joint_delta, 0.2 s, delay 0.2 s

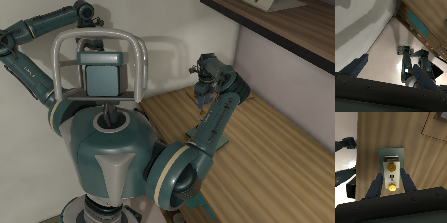R joints 117 -1 -126 62 -48 75 137, 541 -3 186, 0 0 -100, 100 1 0, 43. L joints 21 130 2 111 135 -98 18, 283 389 373, 0 0 -100, 0 -100 0, 110. Torso joints 373. Base. Camera -349 -486 930, 62 48 -62, 61 -79 1

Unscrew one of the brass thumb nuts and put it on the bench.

R500490472498521481660500 B500500500
